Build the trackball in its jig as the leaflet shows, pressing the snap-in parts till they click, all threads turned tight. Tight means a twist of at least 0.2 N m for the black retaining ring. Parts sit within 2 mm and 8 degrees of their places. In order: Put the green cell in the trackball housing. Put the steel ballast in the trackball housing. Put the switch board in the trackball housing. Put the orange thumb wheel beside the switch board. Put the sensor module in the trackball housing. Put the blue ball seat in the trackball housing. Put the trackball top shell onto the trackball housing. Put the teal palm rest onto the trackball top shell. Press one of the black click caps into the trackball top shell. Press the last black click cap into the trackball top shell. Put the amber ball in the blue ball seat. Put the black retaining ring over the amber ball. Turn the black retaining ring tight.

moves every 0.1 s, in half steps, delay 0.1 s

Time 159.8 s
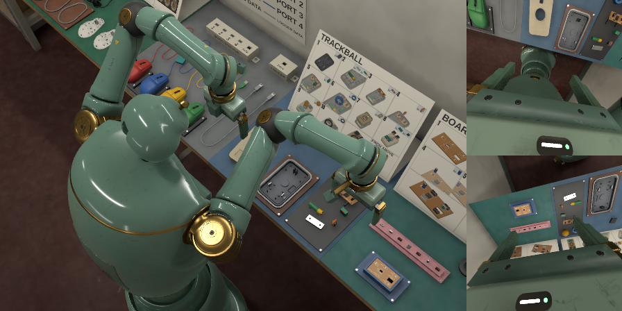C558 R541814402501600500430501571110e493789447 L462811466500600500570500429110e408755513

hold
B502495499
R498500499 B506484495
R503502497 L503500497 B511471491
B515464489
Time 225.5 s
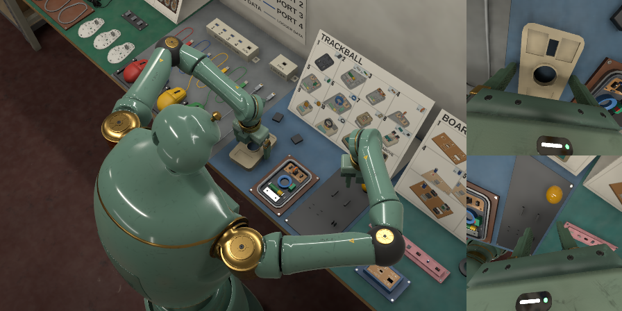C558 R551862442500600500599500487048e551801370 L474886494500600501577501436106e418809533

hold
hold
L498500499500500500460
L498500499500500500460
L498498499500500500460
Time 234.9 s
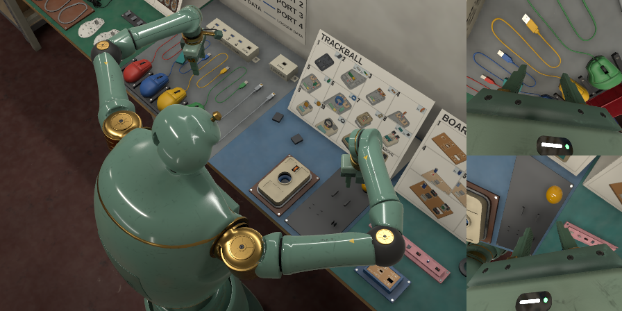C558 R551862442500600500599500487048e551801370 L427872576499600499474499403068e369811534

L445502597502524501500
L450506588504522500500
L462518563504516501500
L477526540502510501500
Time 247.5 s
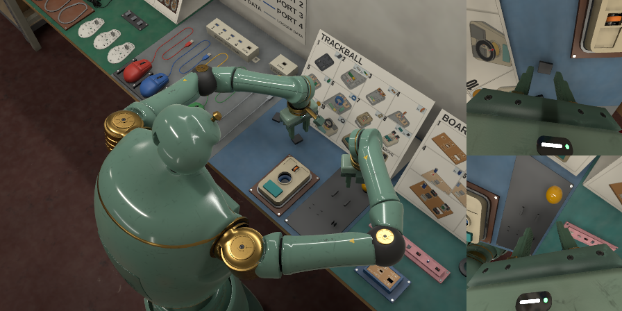C558 R551862442500600500599500487048e551801370 L511879501499600499412498452042e441825517

hold
hold
hold
L498510499
L496522500
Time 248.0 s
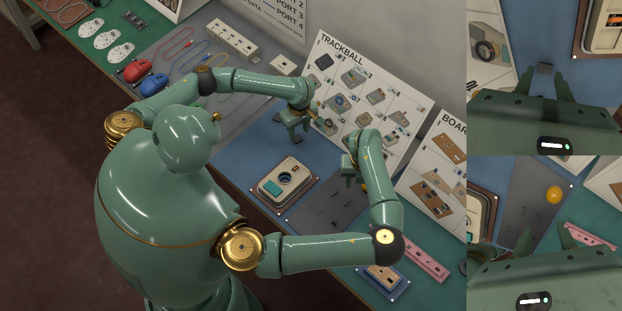C558 R551862442500600500599500487048e551801370 L511879501499600499413499451042e441826517

L494530500
L496532500501500498500
L496526499
L498516499
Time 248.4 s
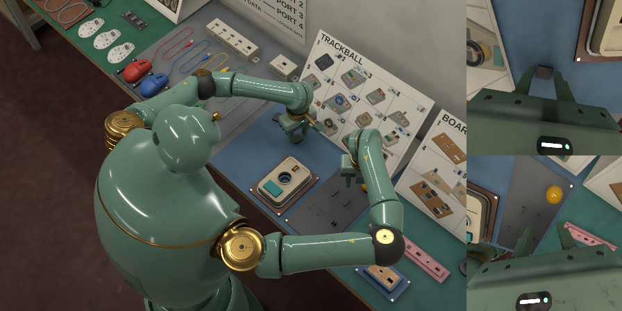C558 R551862442500600500599500487048e551801370 L510886502500600499413499451042e440830517

hold
L501502498
hold
hold
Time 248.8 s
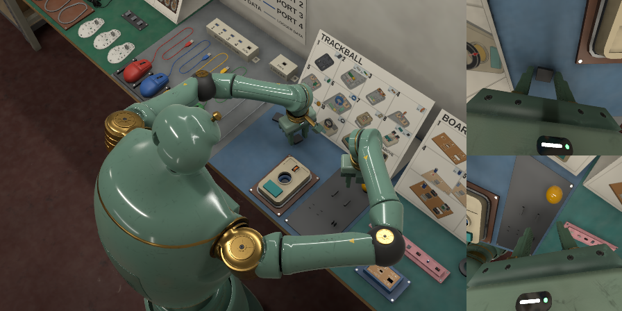C558 R551862442500600500599500487048e551801370 L510887501500600499413499451042e440831517

L498498499500500500460
L498498499500500500460
L498498499500500500467
hold
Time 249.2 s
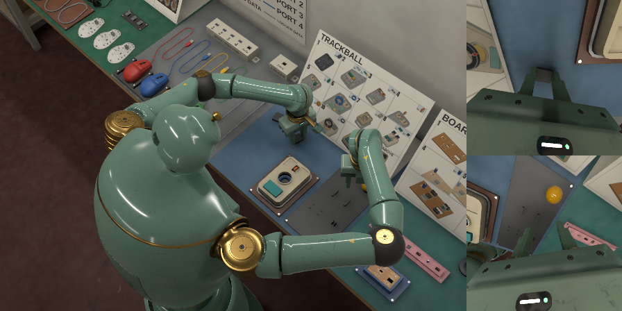C558 R551862442500600500599500487048e551801370 L510887501500600499413499451031e440831516

L500500500
hold
hold
L498498499
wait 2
L500492500
L500482500
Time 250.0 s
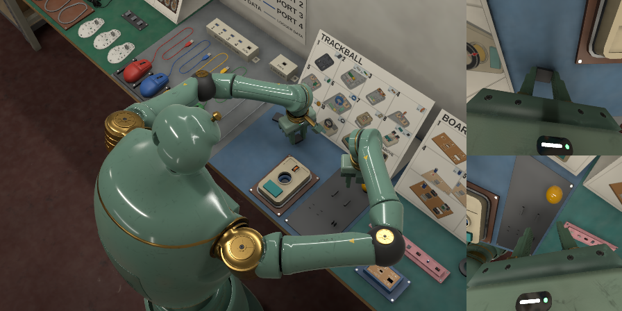C558 R551862442500600500599500487048e551801370 L510887501500600499413499451031e440831517

L498466499
L497452497500498500500
L499444487500496500500
L500448470500494500500
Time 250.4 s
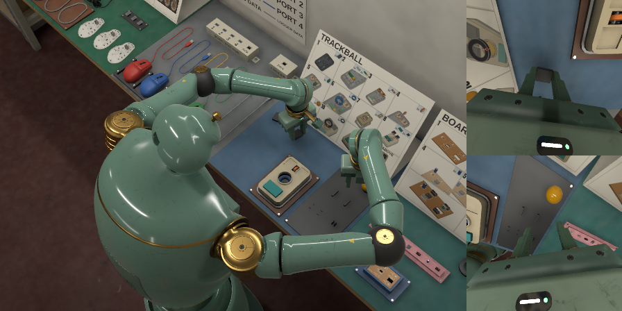C558 R551862442500600500599500487048e551801370 L510879501500600499413500451031e440827518

L502464441502490501500
L502482413502484501500
L503492394500480500500
L504498391499480502500
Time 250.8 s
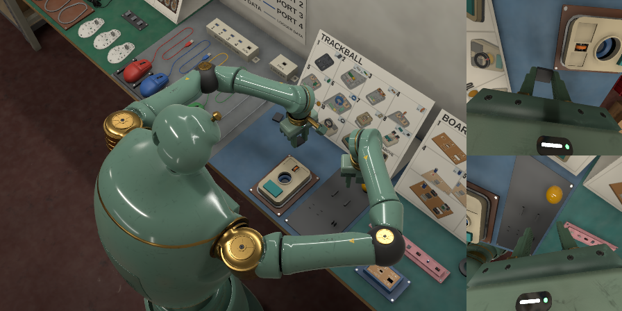C558 R551862442500600500599500487048e551801370 L511873486501600501418501442031e444821516

L503502399499482502500
L502506413500484500500
L501508441500488500500
L500508470
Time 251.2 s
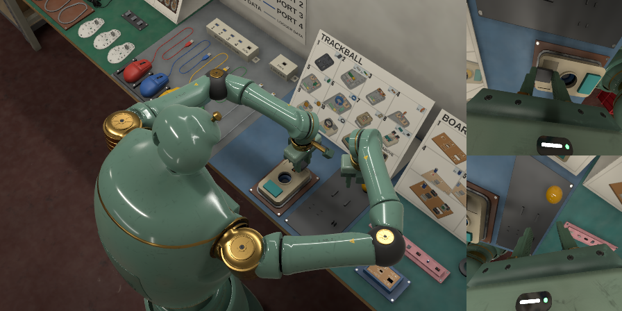C558 R551862442500600500599500487048e551801370 L512874466500600501426501432031e453819507

L500504489
hold
hold
hold
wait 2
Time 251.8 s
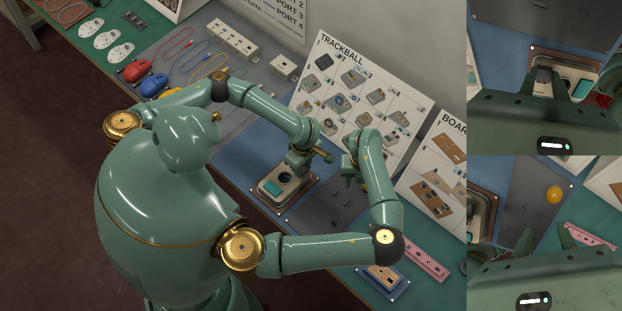C558 R551862442500600500599500487048e551801370 L513875464500600501427500431031e454819505

L498500499
L498502499
L498506499
L497510501
L497512501
L498512499
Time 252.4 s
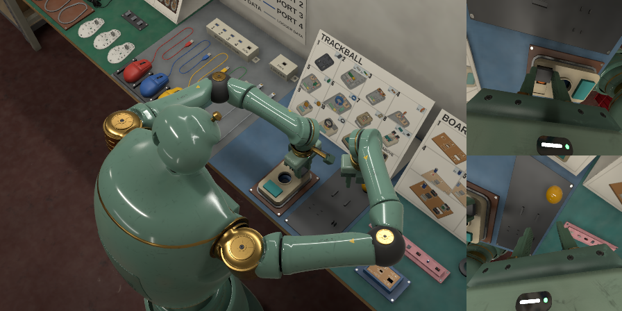C558 R551862442500600500599500487048e551801370 L512876464500600501427500431031e454820505

L501508498
L501504498
L498502499
hold
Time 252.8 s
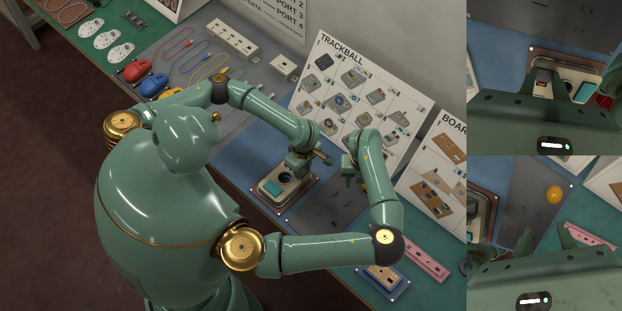C558 R551862442500600500599500487048e551801370 L512878464500600501427500431031e454821505

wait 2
L500506500
L500510500
L500514500
L498516499
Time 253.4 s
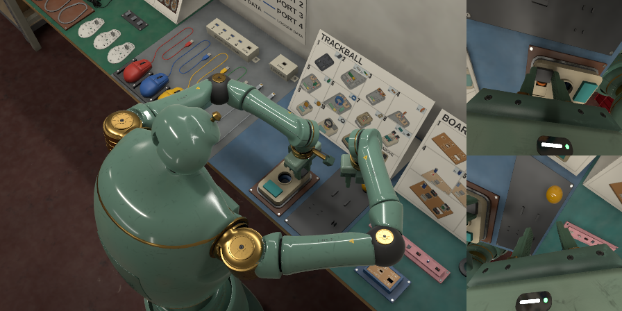C558 R551862442500600500599500487048e551801370 L512878464500600501427500431031e454822505

hold
hold
L498510499
L498504499e499508497
L498502499
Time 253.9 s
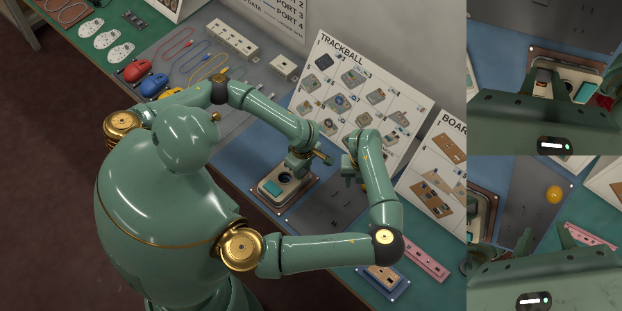C558 R551862442500600500599500487048e551801370 L512878464500600501427500431031e454822505

hold
hold
L498502499500500500510
L498502499502500501505
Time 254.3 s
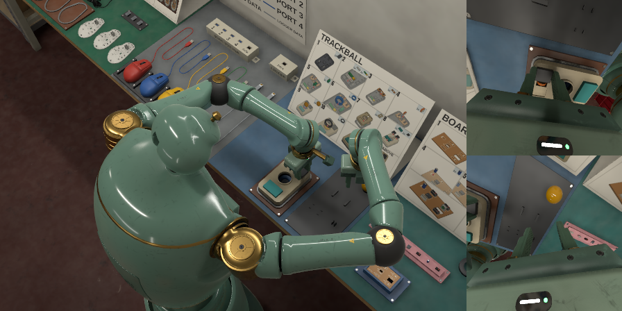C558 R551862442500600500599500487048e551801370 L512878464500600500427500431033e453822505

hold
hold
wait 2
L500494500
L500486500
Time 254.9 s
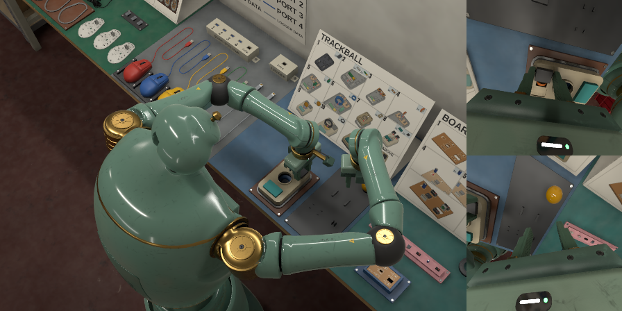C558 R551862442500600500599500487048e551801370 L512878464500600501427501431036e454822505

L498476506
L494470517498498499506
L487474542498494499500
L481482570500490500500
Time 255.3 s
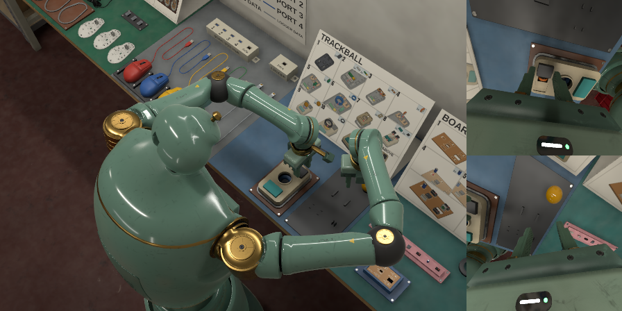C558 R551862442500600500599500487048e551801370 L512874466500600501428500431038e453819507

L474490593500488500500
L471498607500486500500
L472502611500484500500
L471502613500484500500
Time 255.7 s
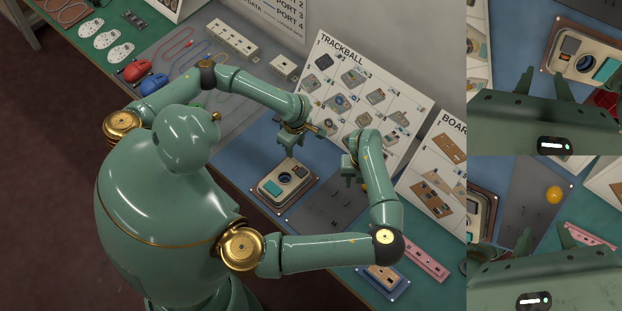C558 R551862442500600500599500487048e551801370 L507872484500600500434501425042e443818518

L469502612500486500500e445508539
L470502610500486500500e445510533
L472504605500486500500
L475510597502488501500
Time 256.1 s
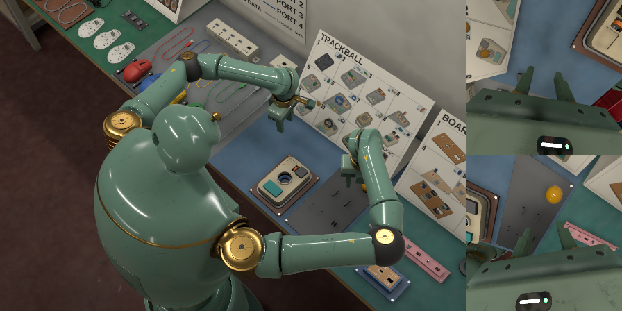C558 R551862442500600500599500487048e551801370 L500872509500600500443500418042e430819527

L481520570502490501500
L489528543
L496526518500498500500
L498518506
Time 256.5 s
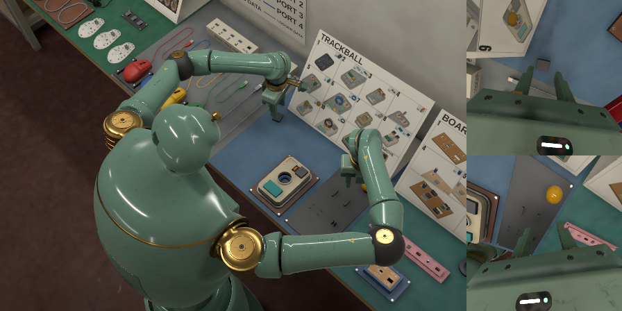C558 R551862442500600500599500487048e551801370 L495876525500600500449500414042e424822529

L500508500
hold
L499500497
hold
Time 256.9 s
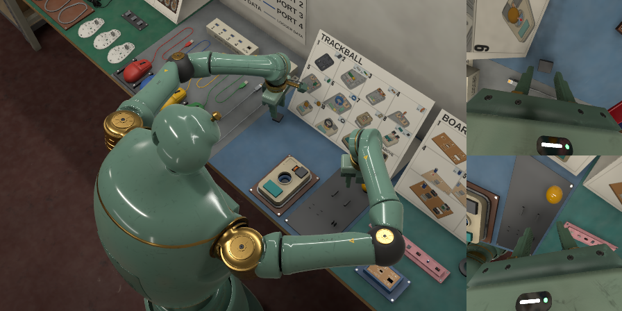C558 R551862442500600500599500487048e551801370 L495879525500600500449500414042e423823529

hold
L500498500
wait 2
L498510499
L496520499
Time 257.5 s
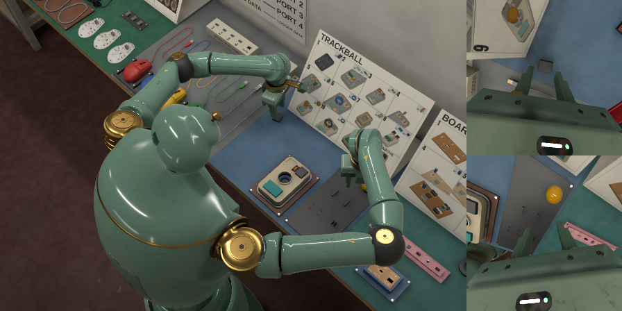C558 R551862442500600500599500487048e551801370 L495879525500600500449500414042e423823529

L496528500
L496530500
L498524499
L499516497
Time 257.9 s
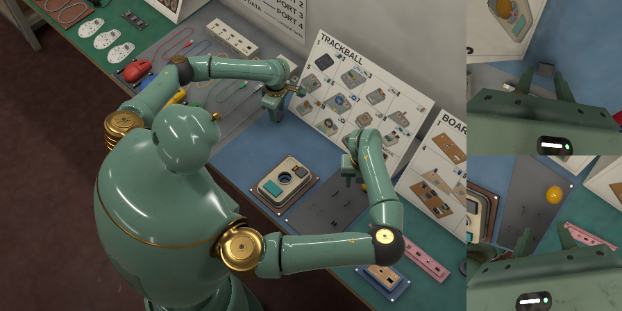C558 R551862442500600500599500487048e551801370 L494885525500600500449500414042e423826529

L498508499
hold
hold
hold
L500498500501500498460
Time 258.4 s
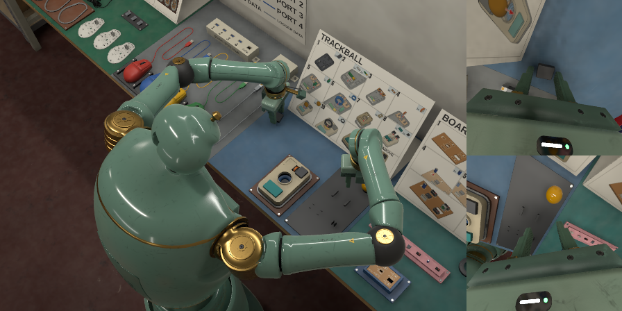C558 R551862442500600500599500487048e551801370 L494887525500600500449500414042e423828528

L500498500501500498460
L499498497500500500463
hold
hold
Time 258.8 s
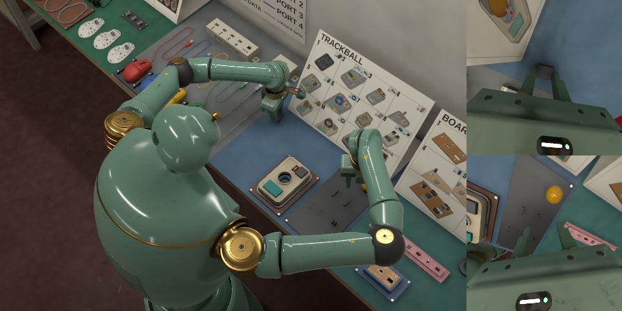C558 R551862442500600500599500487048e551801370 L494887525500600500449500414031e422828528

hold
L500494500
L500486500
L498472499
L498458499
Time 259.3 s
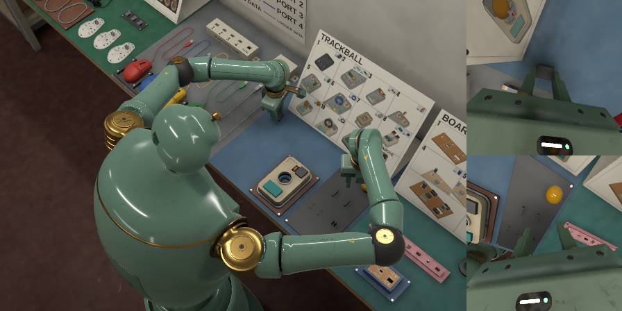C558 R551862442500600500599500487048e551801370 L495885525500600500449500414031e422827528

L498450493
L500448483500502500500
L504460459500506500500
L508474437499510502500
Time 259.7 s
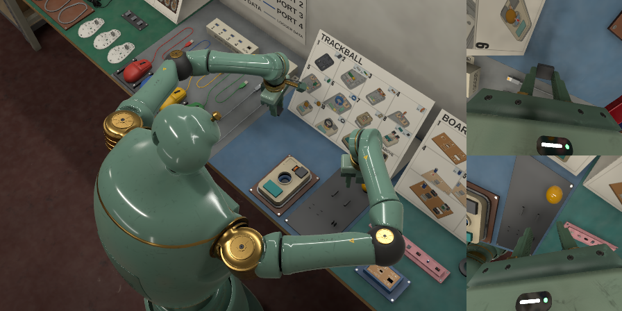C558 R551862442500600500599500487048e551801370 L495875523501600501448501415031e422821530

L511486417501514503500
L514496405501516503500
L514500399500516500500
L515500397500516500500
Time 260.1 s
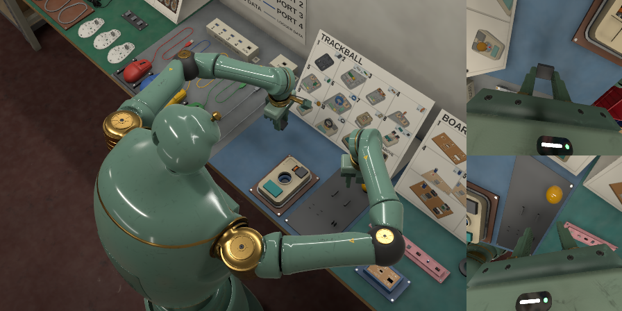C558 R551862442500600500599500487048e551801370 L498873504500600501439501420031e429819527

L515498397500516500500
L514500399500516500500
L511504412498514499500
L509506431498510499500
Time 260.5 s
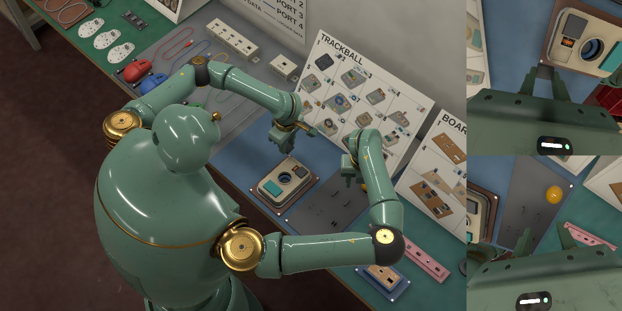C558 R551862442500600500599500487048e551801370 L502873483500600502430501428031e439818520

L507508453500506500500e524512477
L503506475500504500500
L500504489
L499500497
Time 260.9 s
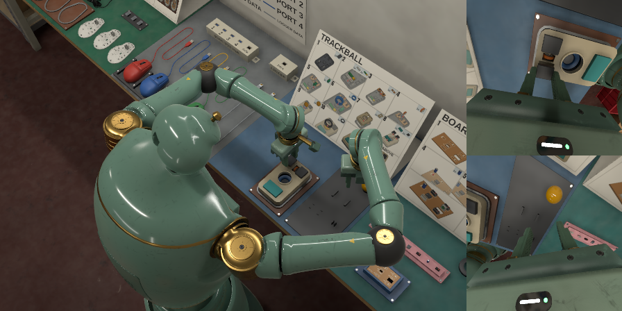C558 R551862442500600500599500487048e551801370 L503874474500600501427501431031e445820516

hold
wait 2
L498502499
L498504499
L497510501
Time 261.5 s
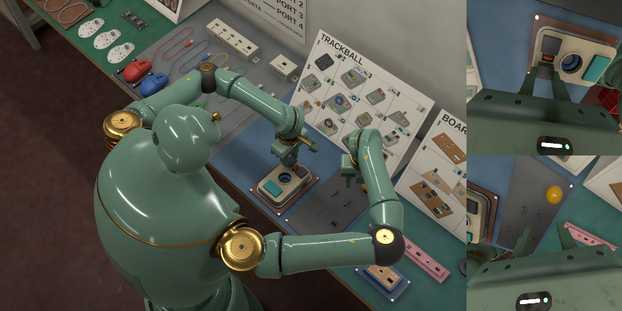C558 R551862442500600500599500487048e551801370 L503875474500600501427501431031e445820515

L497514501497500501500
L498512499
L498508499500500500500
hold
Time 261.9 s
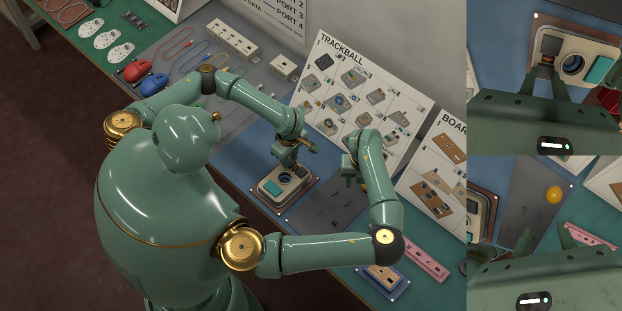C558 R551862442500600500599500487048e551801370 L503877474499600500427500431031e444822515

L498504499
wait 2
L500506500
L500510500
L500514500
L498516499
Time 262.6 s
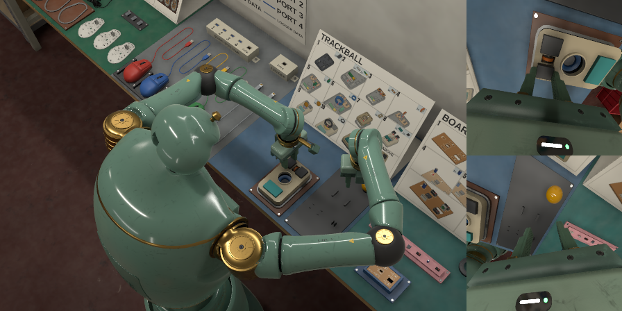C558 R551862442500600500599500487048e551801370 L503878474500600500427500431031e444823515

L498518499
L498516499
L498510499
L498504499
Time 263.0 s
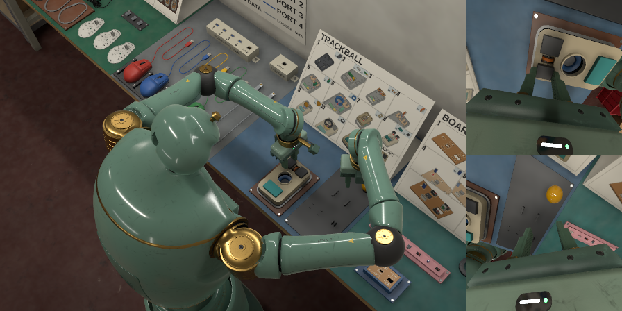C558 R551862442500600500599500487048e551801370 L503878474500600500427500431031e444823515

L498502499
hold
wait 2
L498502499500500500510
L498502499500500500505
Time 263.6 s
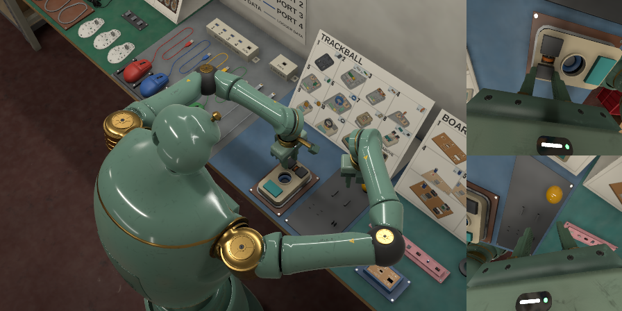C558 R551862442500600500599500487048e551801370 L503878474500600500427500431031e444823515

hold
hold
hold
hold
R505504504500502500500 L500494500
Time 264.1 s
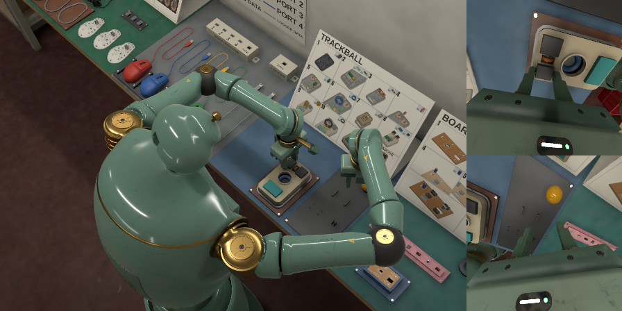C558 R551862442500600500599500487048e551801370 L503878474500600500427500431036e444823515

R511510510500506500503 L500488500
R521520518500512500500 L497478503
R529528526500514500500 L490470509
R533532531500516500500 L474468524
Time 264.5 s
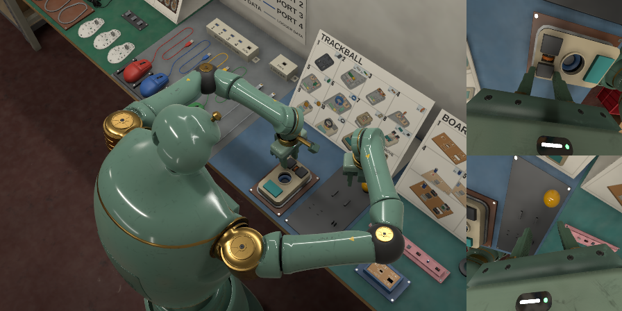C558 R554864444500600500598500483051e551802372 L503876474500600500427500431036e444821516

R531530531500516500500 L459470540
R524522522501512498500 L445476556
R514514514501508498500 L435482566e428494550
R506504507 L429486570e421498547
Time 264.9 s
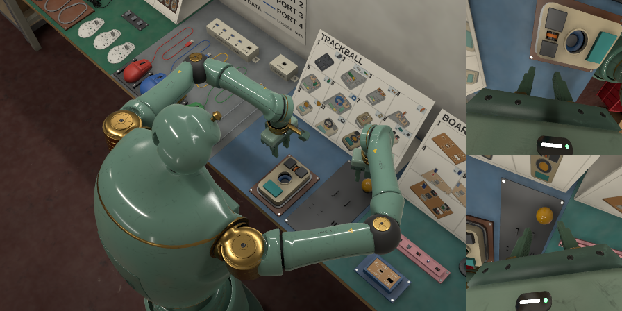C558 R561871450500600499596500472051e551806379 L495869482501600500427501431036e436816524

L429488572e413496545
L428488574e411494538
L428488574
L429486572
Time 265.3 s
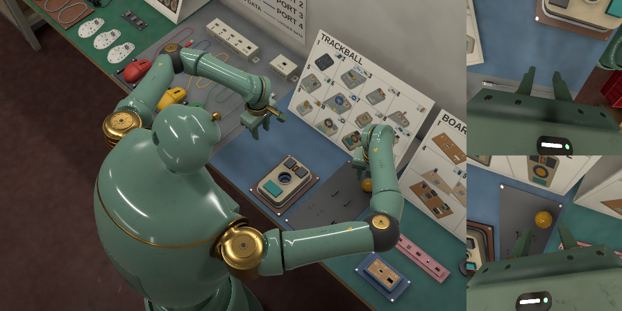C558 R561872451500600499596500471051e551806380 L480867497501600500427501431036e417816533

R500500500 L431486571
L435488568
L439490561
L454492545
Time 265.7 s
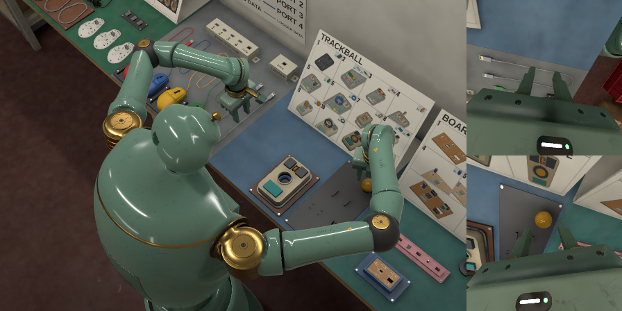C558 R562872451500600499596500471051e551806380 L465864512501600500427500431036e397814537

L472494530
L486496514
hold
hold
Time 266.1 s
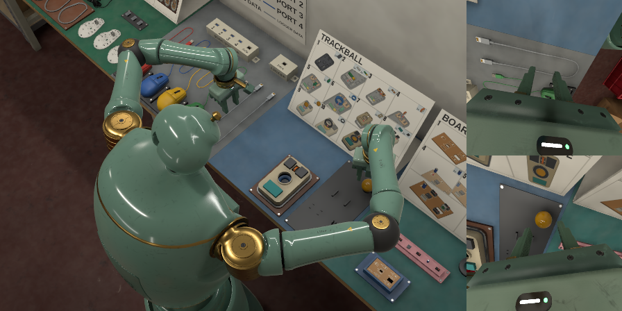C558 R562872451500600499596500471051e551806380 L458863519500600500427500431036e388813537

hold
R499506502
R499514502502502501500
R499522502
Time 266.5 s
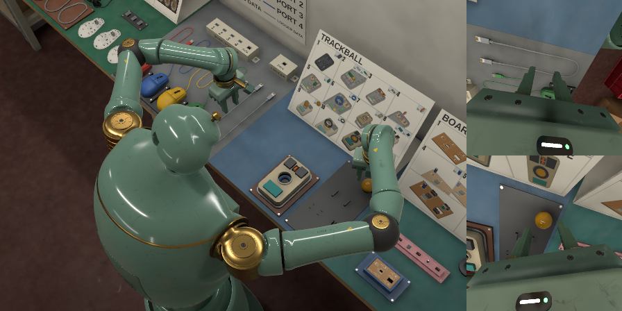C558 R562873452500600500596500470051e551807381 L458863519500600500427500431036e388813537

R499524502
R497524501
R497522501
R500518500
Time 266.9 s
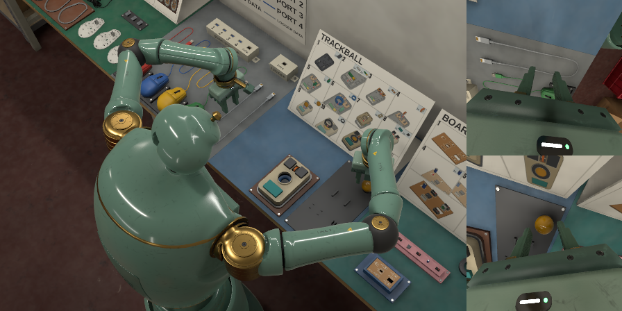C558 R561878452500600500595500470051e551810381 L458863519500600500427500431036e388813537

R500514500
hold
hold
hold
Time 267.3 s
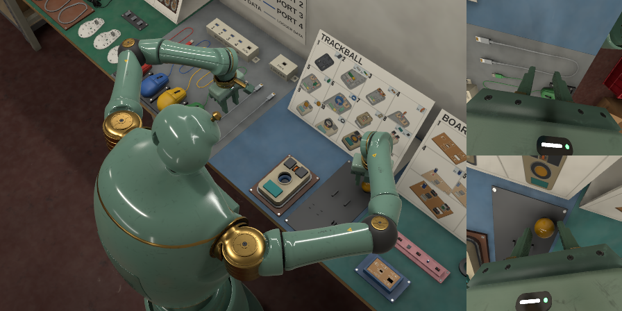C558 R561881452500600500595500470051e550811382 L458863519500600500427500431036e388813537

R501500498500500500460
R501500498500500500460
R498500499500500500461
hold
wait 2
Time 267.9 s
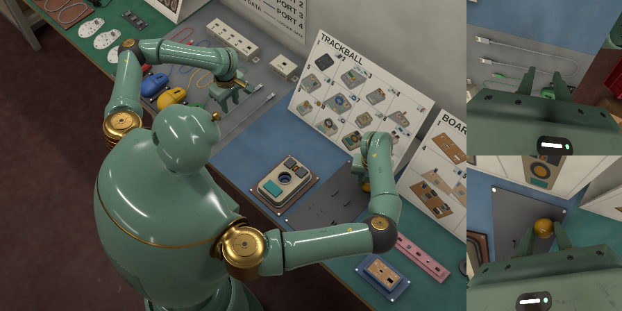C558 R562881452500600500595500470038e551811382 L458863519500600500427500431036e388813537

R498492499
R498484499
R501468498
R496456499
R480450501500502500500
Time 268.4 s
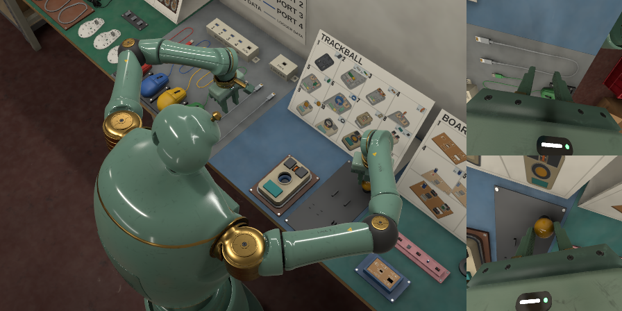C558 R561877452500600500595500470038e551810381 L458863519500600500427500431036e388813537

R458458504500504500500
R431472509500506500500
R410486514500506500500
R398494516500508500500
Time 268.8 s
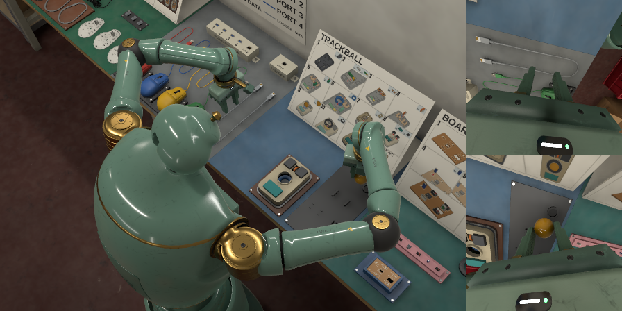C558 R553869453500600500594500467038e551805381 L458863519500600500427500431036e388813537

R390498515499508502500
R391500513499508502500
R390500515499508502500
R388500514499510502500
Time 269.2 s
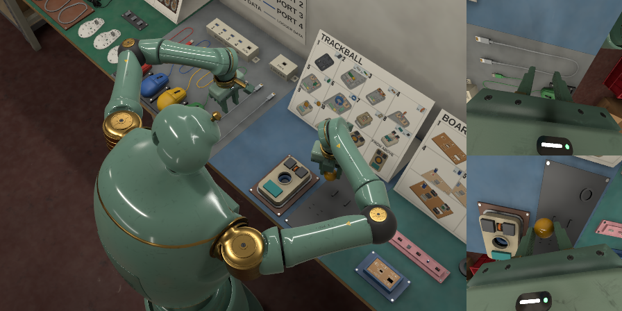C558 R530868456501600500592499462038e550806387 L458863519500600500427500431036e388813537

R392500516501510503500
R402502513501508503500
R417504510499506502500
R444506507
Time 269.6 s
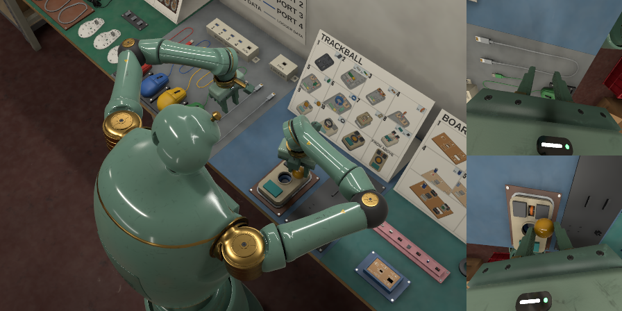C558 R507869459500600500589500455038e546809398 L458863519500600500427500431036e388813537

R469506503
R487504500
hold
R500500500
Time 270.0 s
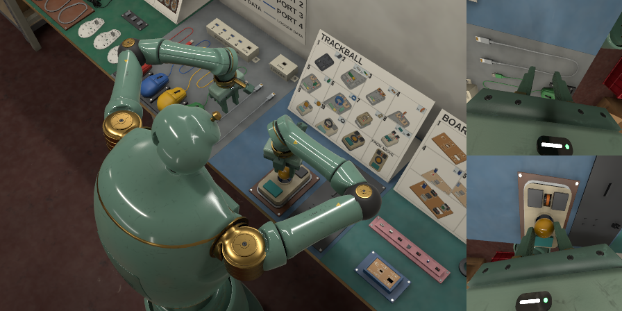C558 R499870460500600499589500454038e544811403 L458863519500600500427500431036e388813537

hold
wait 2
R501500498500502500500
R501504498
R499512497
